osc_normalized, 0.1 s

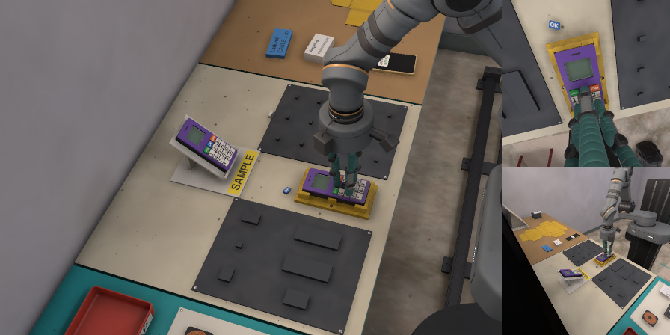R 414 -61 832, -5 0 -100, 49 -87 -3, 25. Camera 265 735 1830, 27 -59 -76, -94 -34 -7

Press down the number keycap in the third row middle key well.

[0.002, -0.006, 0.022, -0.010, -0.011, 0.000, 0.61]
